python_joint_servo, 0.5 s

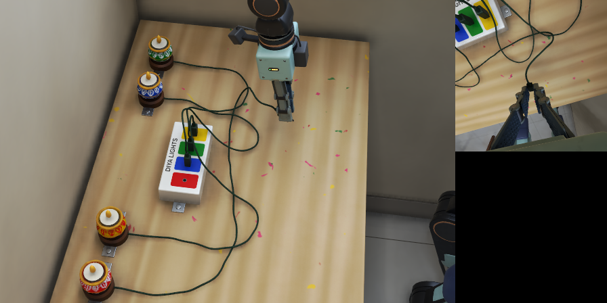R joints 0 49 4 97 -5 44 -3, 500 31 106, -16 -1 -99, 17 -98 -2, 13. Torso joints 426. Base. Camera 284 851 1106, 23 -55 -81, -92 -38 0
arm.servo_j([-0.008, 0.851, 0.077, 1.697, -0.082, 0.762, -0.047])
arm.gripper.move(0.013)
torso.move(0.426)
base.move(0.000, 0.000, 0.000)

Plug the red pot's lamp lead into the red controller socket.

arm.servo_j([-0.104, 0.725, 0.081, 1.963, -0.080, 0.260, 0.032])
arm.gripper.move(0.000)
